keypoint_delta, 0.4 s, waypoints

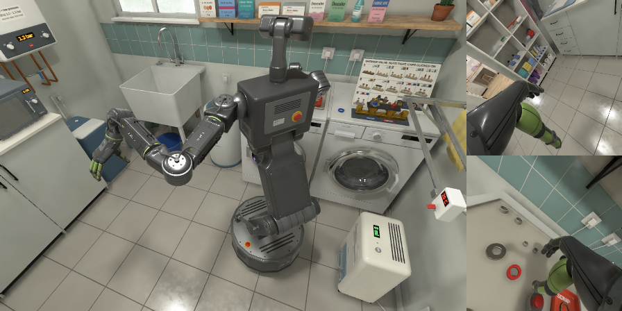R 379 742 1497, 6 99 16, 34 -17 92, 60, tips 15 9 124, 24 84 125, 6 84 125, -10 40 66, -21 39 59. L -512 617 613, 1 100 1, 80 -1 60, 96, tips 15 12 123, 21 -106 124, 4 -106 125, -13 -107 122, -28 -104 102. Base. Camera 1700, -4 68 73, 100 5 0

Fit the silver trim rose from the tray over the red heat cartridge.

R419534579488490461481516466t500500500i500500500r500500500l500500500 L500500500499500501499500501 B500500500
